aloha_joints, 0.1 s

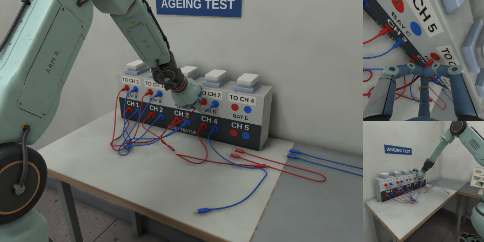R joints -8 25 106 52 -7 13, 625 78 145, 69 3 -72, 38 -86 33, 0, tips 0 -8 133, 6 4 131, -7 7 134. Torso joints 218. Base. Camera -153 -468 546, 71 56 -43, 61 -79 -3
[-0.148, 0.429, 1.847, 0.913, -0.114, 0.220, 0.00, 0.000, -0.008, 0.133, 0.006, 0.004, 0.131, -0.007, 0.007, 0.134, 0.218, 0.000, 0.000, 0.000]

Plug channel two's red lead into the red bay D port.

[-0.145, 0.444, 1.826, 0.935, -0.109, 0.196, 0.00, 0.000, 0.001, 0.126, -0.003, -0.001, 0.124, 0.005, -0.003, 0.123, 0.218, 0.000, 0.000, 0.000]
